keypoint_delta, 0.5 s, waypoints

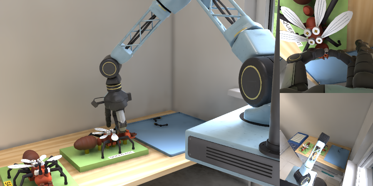R -91 497 1432, 10 99 8, -29 -4 95, 9, tips 0 -17 158, 30 98 175, 0 15 159, -30 101 174. Camera 1361, 0 23 97, 100 2 0

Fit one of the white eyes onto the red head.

R501484500501499497499499505t500497500i500500500m500502500r500501500
